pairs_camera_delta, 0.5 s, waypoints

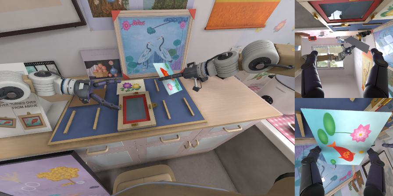R 116 -108 513, -67 3 74, -71 25 -65, 123, tips 0 -68 147, 0 71 147. L -123 -21 409, 94 12 33, -15 -73 67, 126, tips 0 79 144, 0 -79 144. Base. Head -10 47. Camera 444, 0 -68 -73

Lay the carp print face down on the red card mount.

R: position x=-50 y=+19 z=-65 rotation rx=+16.4 ry=-30.6 rz=+0.5 grip=-15 thumb thumb_x=+0 thumb_y=+15 thumb_z=+3 index index_x=+0 index_y=-23 index_z=+5 | L: position x=+63 y=-6 z=-3 rotation rx=+4.2 ry=+21.2 rz=-20.1 thumb thumb_x=+0 thumb_y=+0 thumb_z=+0 index index_x=+0 index_y=+0 index_z=+0 | base forward=+0 left=+0 turn_left=+0.0
